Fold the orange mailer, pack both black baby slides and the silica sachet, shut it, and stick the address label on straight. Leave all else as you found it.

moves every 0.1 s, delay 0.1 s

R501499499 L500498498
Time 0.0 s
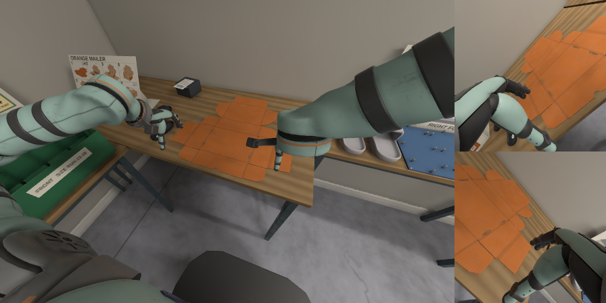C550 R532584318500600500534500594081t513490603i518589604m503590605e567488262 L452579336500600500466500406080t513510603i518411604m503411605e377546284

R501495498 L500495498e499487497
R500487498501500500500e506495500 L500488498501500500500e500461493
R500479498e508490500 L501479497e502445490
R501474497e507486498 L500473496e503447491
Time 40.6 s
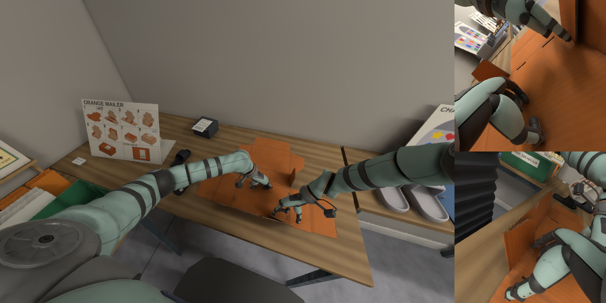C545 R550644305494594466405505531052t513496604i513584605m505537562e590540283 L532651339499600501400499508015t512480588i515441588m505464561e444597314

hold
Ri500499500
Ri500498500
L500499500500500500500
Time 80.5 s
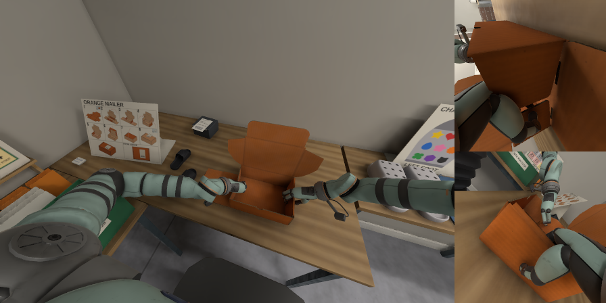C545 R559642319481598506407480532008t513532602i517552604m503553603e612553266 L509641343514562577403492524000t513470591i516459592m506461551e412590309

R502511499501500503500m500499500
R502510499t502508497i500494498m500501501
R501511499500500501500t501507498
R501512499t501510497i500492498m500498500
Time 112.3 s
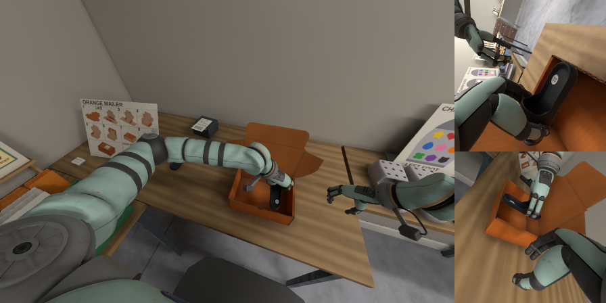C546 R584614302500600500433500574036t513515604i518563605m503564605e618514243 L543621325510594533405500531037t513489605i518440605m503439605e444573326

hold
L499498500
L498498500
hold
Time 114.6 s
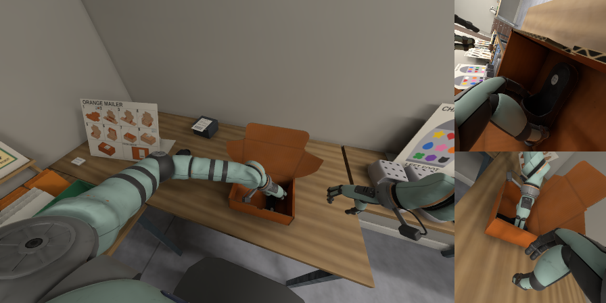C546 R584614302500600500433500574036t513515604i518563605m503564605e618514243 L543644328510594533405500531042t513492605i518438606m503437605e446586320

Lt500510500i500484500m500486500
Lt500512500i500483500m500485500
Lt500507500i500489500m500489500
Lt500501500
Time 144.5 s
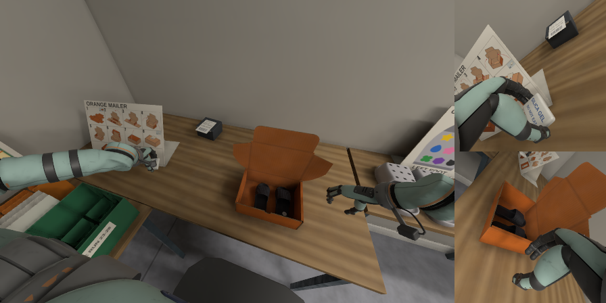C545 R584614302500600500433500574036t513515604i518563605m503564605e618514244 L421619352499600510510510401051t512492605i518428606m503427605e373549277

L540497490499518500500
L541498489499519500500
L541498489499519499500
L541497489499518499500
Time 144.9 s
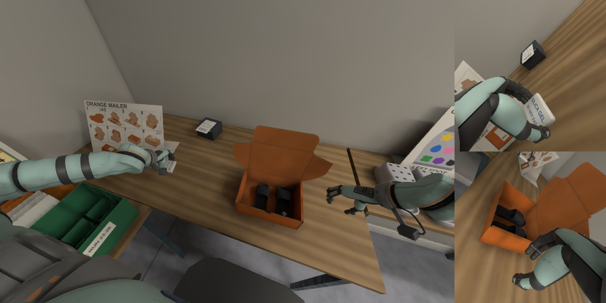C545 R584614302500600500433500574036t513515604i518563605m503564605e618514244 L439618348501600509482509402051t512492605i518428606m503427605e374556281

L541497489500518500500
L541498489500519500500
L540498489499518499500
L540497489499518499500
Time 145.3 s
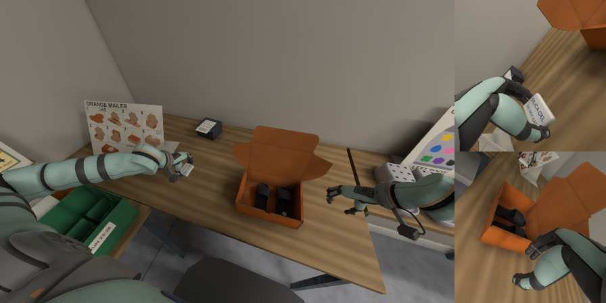C545 R584614302500600500433500574036t513515604i518563605m503564605e618514244 L458618343503600508455509411051t512492605i518428606m503427605e379565288

L541497489499519500500
L542498489499518500500
L543499488499517500500
L543499486499517500500
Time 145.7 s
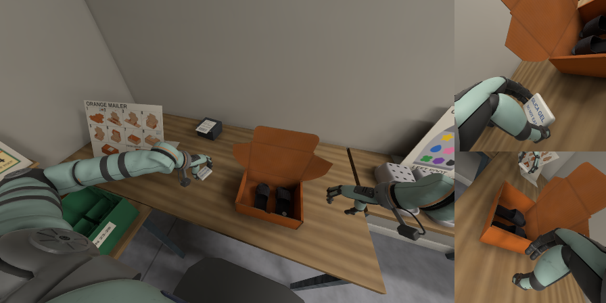C545 R584614302500600500433500574036t513515604i518563605m503564605e618514244 L476617338505600506433507427051t512492605i518428606m503427605e387573297

L542499485499516500500
L541500485499514501500
L540501485500513501500
L540501484500512500500
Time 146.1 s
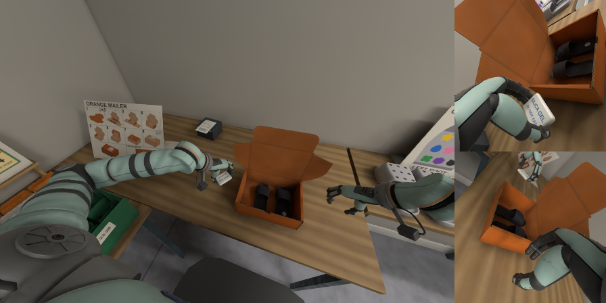C545 R584614302500600500433500574036t513515604i518563605m503564605e618514244 L495618332504600503417505445051t512492605i518428606m503427605e400581307

L540501484499512500500
L540501485499512501500
L540501485500512501500
L540501484500512501500
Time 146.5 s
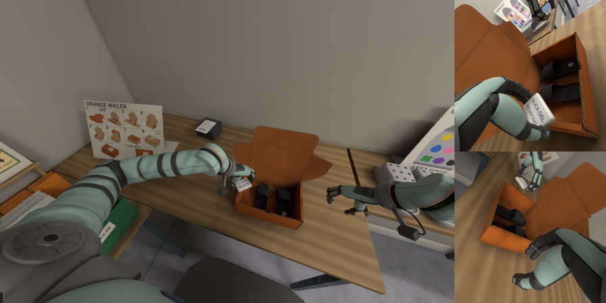C545 R584614302500600500433500574036t513515604i518563605m503564605e618514244 L513619326503600502408503462051t512492605i518428606m503427605e417586314

L539501484500512501500
L539501484499512500500
L539502484499512500500
L538505485500512500500
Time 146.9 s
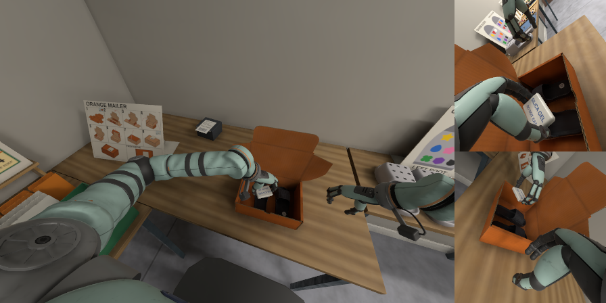C545 R584614302500600500433500574036t513515604i518563605m503564605e618514244 L531620319501600500402501480051t512492605i518428606m503427605e435587319

L532515488500510500500e533511494
L523525491500507500500
L511532495
L502534498500501499500
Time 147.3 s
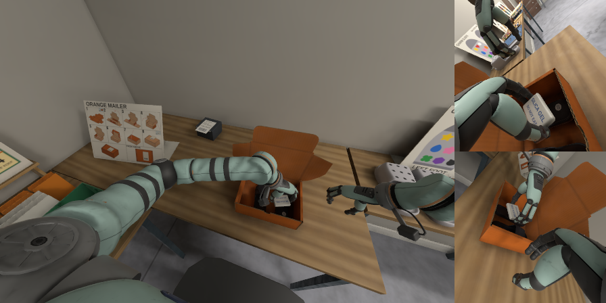C545 R584615302500600500433500574036t513515604i518563605m503564605e617514244 L545628313499600500400499495051t512492605i518428606m503427605e449591317

L498529499
L497521500
L498511500
hold
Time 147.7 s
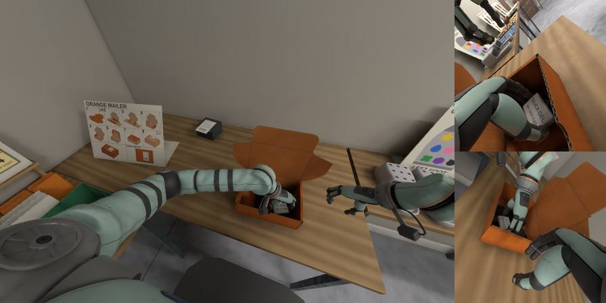C545 R584614302500600500433500574036t513515604i518563605m503564605e618514244 L546641313500600500400500496051t512492605i518428606m503427605e450597312

hold
hold
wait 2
L498499500
hold
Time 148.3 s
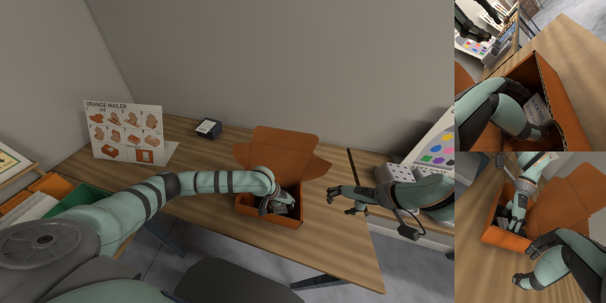C545 R584615302500600500433500574036t513515604i518563605m503564605e618514244 L546642313500600500400500496051t512492605i518428606m503427605e450598312

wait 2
Lt501493500i500504500m500502500
Lt499500500i500501500m500501500
Lt500501500i500499500m500499500
Lt500501500i500498500m500498500
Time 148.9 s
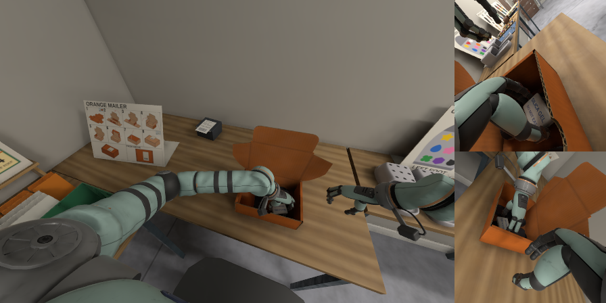C545 R584615302500600500433500574036t513515604i518563605m503564605e618514244 L546642313500600500400500496054t512493605i518427606m503427605e449598312

Lt500501500i500498500m500497500
Lt500502500i500497500m500497500
Lt500508500i500492500m500494500
hold
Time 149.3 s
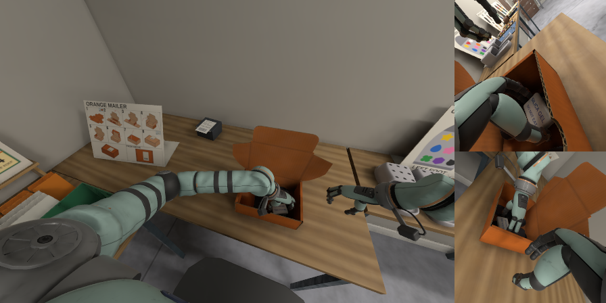C545 R584615302500600500433500574036t513515604i518563605m503564605e618514244 L546642313500600500400500496059t512496605i518424606m503423605e449598312

Lt501505500i500496500
Li500501500
L498494499
L496486500
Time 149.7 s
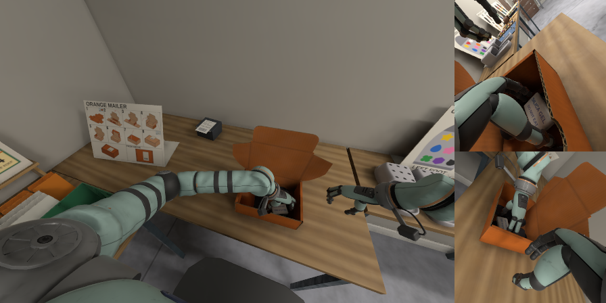C545 R584615302500600500433500574036t513515604i518563605m503564605e618514244 L546642313500600500400500496070t513502605i518419606m503419605e449598312

L495481501
L494480501
L495484501
L498491499
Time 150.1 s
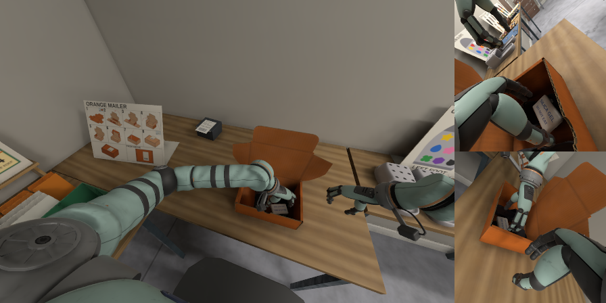C545 R584614302500600500433500574036t513515604i518563605m503564605e618514244 L544634314500600500400500496070t513502605i518420606m503419605e448595315

hold
hold
hold
R502497502500504507500t500494500i500506500m500506500 L495500501500497500500t500496500i500503500m500505500
R504496505500508514500t500491500i500509500m500509500 L491500503500494500500
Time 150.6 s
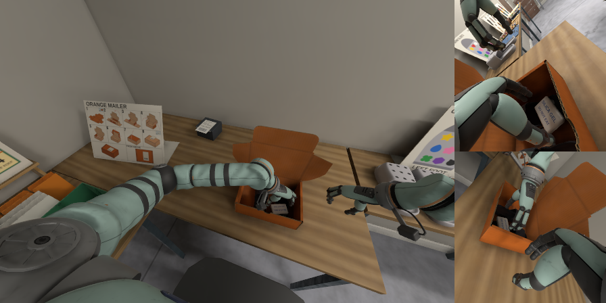C545 R584615302500600500433500574036t513515604i518563605m503564605e618514244 L544633314500600500400500496070t513502605i518420606m503419605e447594315

R506496506500510516500 L491500503500493501500t500496500m500505500
R507495506501510516500 L492500502500493501500t500497500i500502500m500505500
R507496506501510516500i500502500 L491501502500493500500t500497500i500502500m500505500
R506496505501510516500 L490501503500493500500t500497500i500502500m500505500
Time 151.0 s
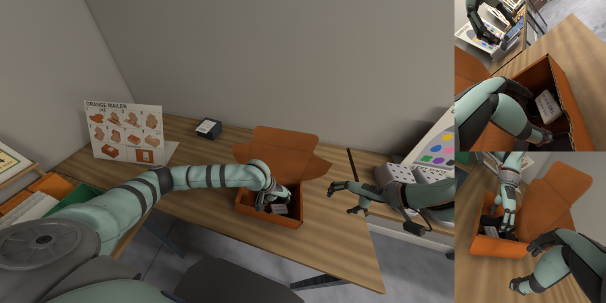C545 R586613305477597501446486583053t513507604i518572605m503572605e624523237 L541634315499600500401499486061t513497605i518423606m503425605e444595315

R505496505500510516500 L490501503500493500500t500497500i500503500m500505500
R505496506500510515500 L491500503500493500500t500497500m500505500
R505496506501510516500 L490500503500493501500t500497500m500505500
R505497505501510516500 L490501503500493501500t500497500i500503500m500505500
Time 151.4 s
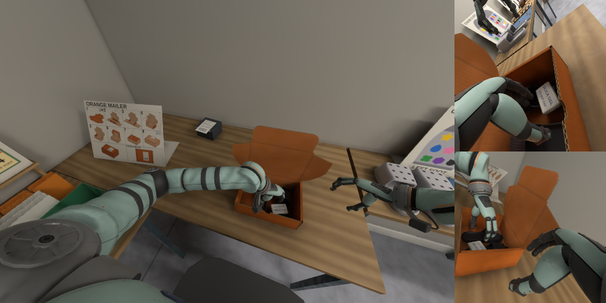C545 R588612308455589506464475590054t513506604i518573605m503573605e628532232 L537635317500600499403499475053t513494605i518426606m503431605e441596313

R505497505501510516500 L491501503500493500500t500496500m500505500
R505497505500510516500 L491500503500493500500m500505500
R505497506500510516500 L491500502500494500500t500496500i500503500m500505500
R504497507501510515500 L491503502500494500500t500496500m500505500
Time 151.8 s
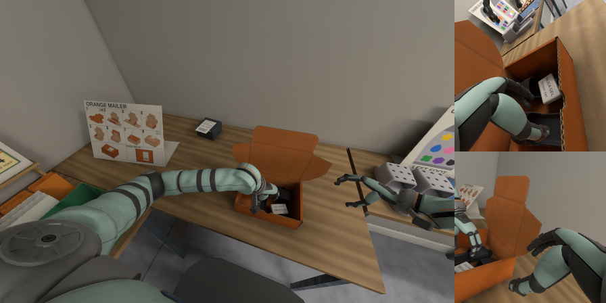C545 R590611311436575515485468594054t513506604i518573605m503573605e630539229 L533636318499600499407499464045t513490605i517429606m503437605e438598312

R504497506501510515500 L494513501t500496500i500503500m500505500
R504498506500510516500 L497522500t500496500i500504500m500505500
R504498507500510516500 L499519499t500496500m500505500
R504498509500510516500 L499511499t500495500i500505500m500505500
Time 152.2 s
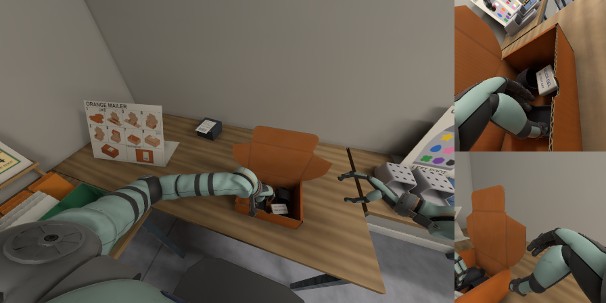C545 R593609315423558526508467594054t513506604i518573605m503573605e631546227 L531642319499600499409498460036t513486605i517432606m503443605e436601309

R504498510499510516500 L499508500501500500500t500495500i500506500m500505500
R504498510499510516500 L498510500t499495500i500506500m500505500
R504499513499510516500 L498510500t499495500i500507500m500505500
R504500517498510516500 Lt499494500i500502500m500505500
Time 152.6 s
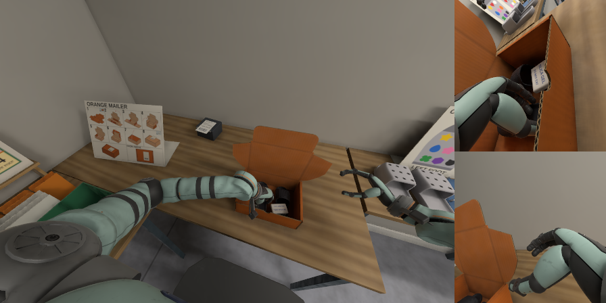C545 R595608320415537538529473592054t513506604i518573605m503573605e631552229 L531645320498600499409498460027t513484605i517438606m503450605e437602309

R504502522497510515500 Li500501499m500505500
R504503528496509515500e494513519 Lt500493499m500505500
R504504535495508516500e491513525 Lt500492499m500504500
R503504536495507515500e489513527
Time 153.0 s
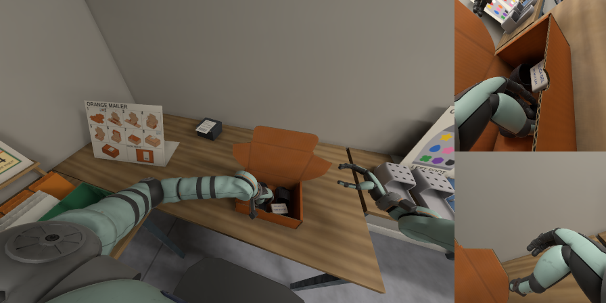C545 R597609330415518549547486587054t513506604i518573605m503573605e629558235 L531645320498600499409498460023t513483605i517439605m503456605e437602309

R501502523497505509500
R500499508
hold
R499498500
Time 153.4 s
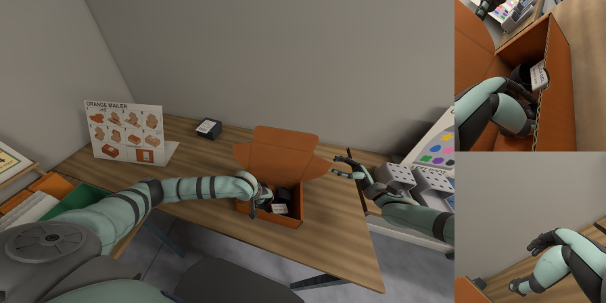C545 R599610340416508554554498584054t513506604i518573605m503573605e626562242 L531645319498600499409498460022t514483605i518438605m503458605e437602309

Lt499496499
Lt500490498i500505499m500502499
R499499501
R499499502
hold
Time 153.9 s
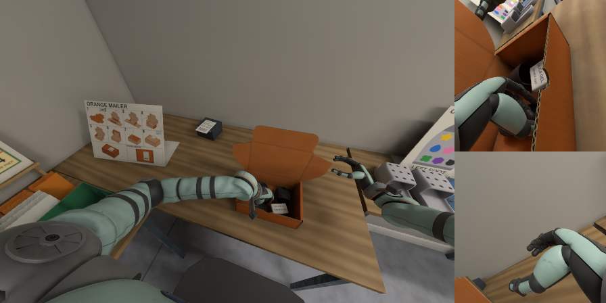C545 R599610340416508554554498584054t513506604i518573605m503573605e626562242 L531645320498600499409498460021t513483604i518439605m503460604e437602309

hold
hold
R488499503
R478499504
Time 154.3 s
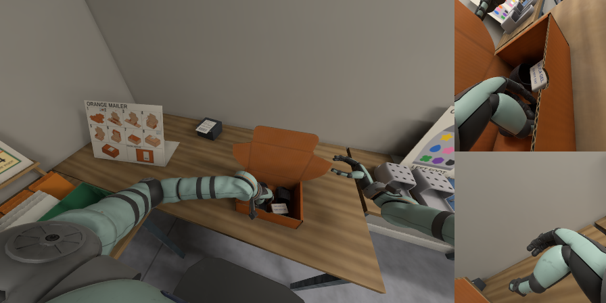C545 R598610341416508554554497584054t513506604i518573605m503573605e626562243 L531645320498600499409498460020t514483604i518439605m503460604e437602309

R478499500
R482499494
R487500487499498500500
R491500483499495500500
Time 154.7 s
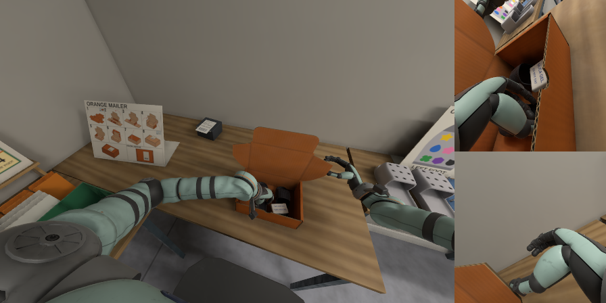C545 R589610339416508554554498584054t513506604i518573605m503573605e626564242 L531645320498600499409498460020t514483604i518439605m503460604e437602309

R491501482500494500500t500499500
R490503483500493500500
R488504485499492501500
R486504487499490500500t500497500
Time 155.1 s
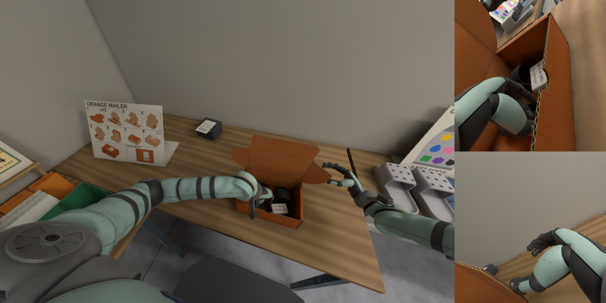C545 R585612331412509546546499589052t513508605i518573605m503573605e627563239 L531645320498600499409498460020t514483604i518439605m503460604e437602309

R484503490499488500500t499496500
R482503493499487500500t499494500
R480501497499487500500
R479498502499487500500t499493500
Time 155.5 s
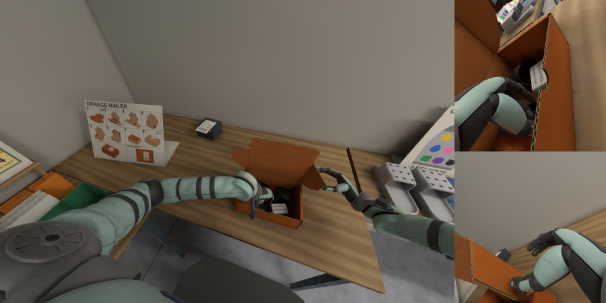C545 R577613327405509529529500596052t513509605i518573605m503573605e626562241 L531645320498600499409498460020t514483604i518439605m503460604e437602309

R480496506499490500500
R481495509499495500500t499494499
R483494512500498500500
R486494514e493498514
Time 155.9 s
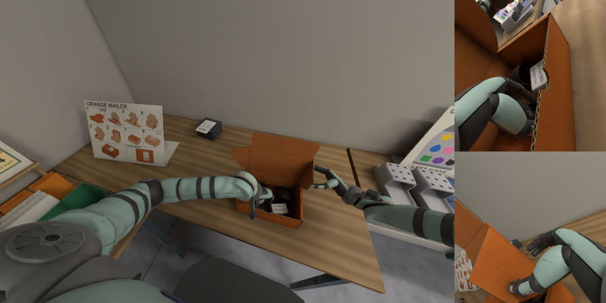C545 R569612330402509517517501598057t512503604i518573605m503573605e624561248 L531645320498600499409498460020t514483604i518439605m503460604e437602309

R492495510t500499500
Rt500501500
Rt501503501
Rt501503501
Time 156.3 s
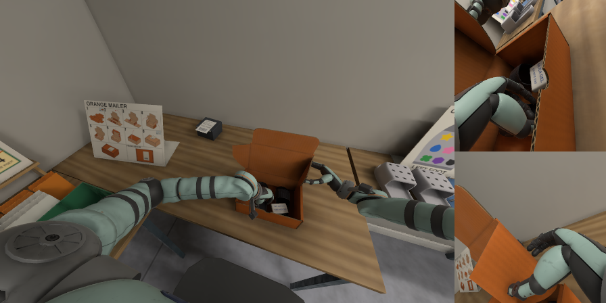C545 R567611333402509517517501599059t512501604i518573605m503573605e622560252 L531645319498600499409498460020t514483604i518439605m503460604e437602309

Rt501504501i500497500m500497500
R497499502500501500500t501506500i500494500m500495500
R495499503500502500500t500505500m500495500
R495499504500503500500i500495500m500495500
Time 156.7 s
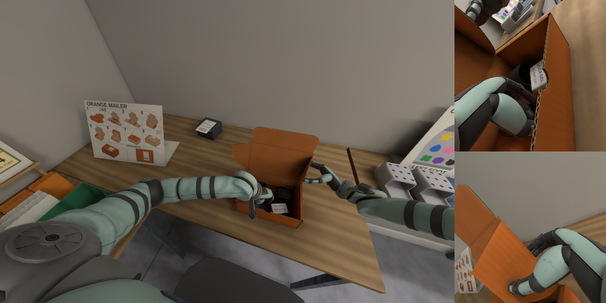C545 R566611333402509518518501598052t513505605i518569605m503569605e622560252 L531645320498600499409498460020t514483604i518439605m503460604e437602309

R495499504500503500500t500505500i500495500m500495500
R494499504500502500500i500495500m500495500
R495499504500502500500t500505500i500495500m500495500
R495499504500503500500t499500500i500495500m500495500
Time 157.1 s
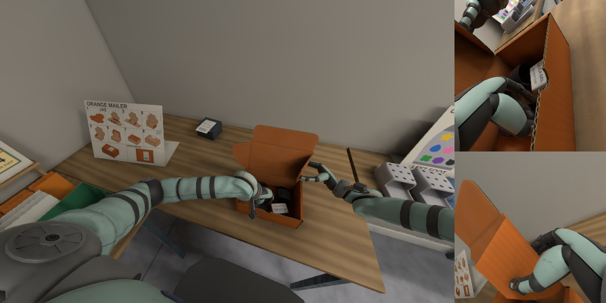C545 R564610335403509521521501598043t513508604i518563605m503563605e621561252 L531645320498600499409498460020t514482604i518439605m503460604e437602309

R495499504500503499500i500495500m500495500
R495499504500502499500i500495500m500495500
R494499504500502500500i500495500m500495500
R494499504501503500500i500495500m500495500
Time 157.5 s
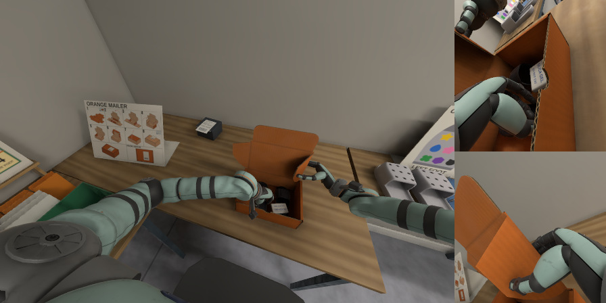C545 R563610336403509524525501597038t513507604i518557605m504557605e621563252 L531645320498600499409498460020t514482604i518439605m503460604e437602309

R494499503501503500500i500495500m500495500
R495498503500502500500i500495500m500495500
R495498504500502500500t500503500i500499500m500500499
R494499504500503500500t502518498i500492497m500497498
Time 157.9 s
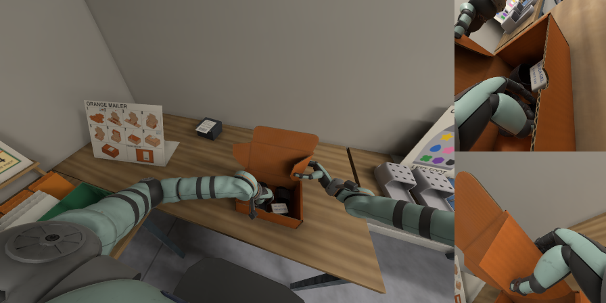C545 R561610338404509528528500596033t512507604i518552605m504552605e621565251 L531645320498600499409498460020t514482604i518439605m503460604e437602309

R495499504t503526496i499488495m500495497
R497499503500501500500t502519497i499490496
Rt501515497i499487496m500493499
Rt500510498i500488497m500493500
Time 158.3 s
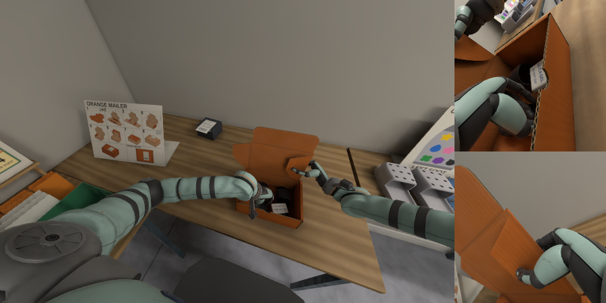C545 R559610339405509530530500595009t514525603i517545602m504548602e620566252 L531645319498600499409498460020t514482604i518439605m503460604e437602309

Rt500510497i500488496m500494499
Rt500514496i499487495m500493499
Rt501518494i498486494m501492498
Rt501520493i497486494
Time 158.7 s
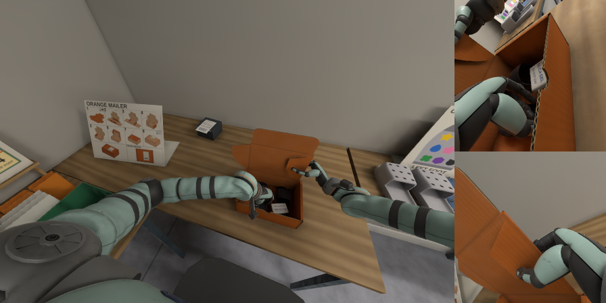C545 R559610339405509530530500595005t513524603i519540603m503542603e620566252 L531645319498600499409498460020t514482604i518439605m503460604e437602309

Rt501523492i497485494m501491497
Rt502525491i498484493m500491496
R498499500t502526490i498483491m499490495
Rt502527489i498482490
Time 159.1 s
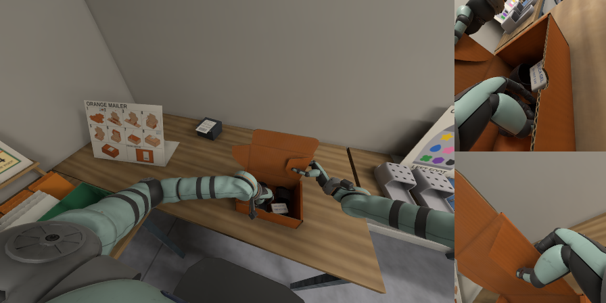C545 R560610339405509530531500595004t513524604i517539604m506540605e620566251 L531645320498600499409498460020t514482604i518439605m503460604e437602309

Rt503528488m499490494
Rt503529488i498482490
Rt503530487m500489494
Rt503531486i498481489m501489493
Rt504532485
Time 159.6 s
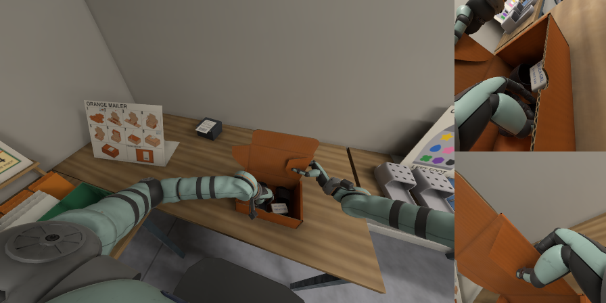C545 R560610339405509530531500595003t512524604i517538604m504540605e620566251 L531645320498600499409498460020t514482604i518439605m503460604e437602309

Rt504533485i498480488m501488492
Rt504534484
hold
Rt504535482i497479487m501487491
Rt503529489i498484491m501490494
R499499499t501510497i499494497m500496498
R501499497t500499500i500501500m500501500
R503499496t500499500m500501500
R504499495t500498499i500501500m500501499
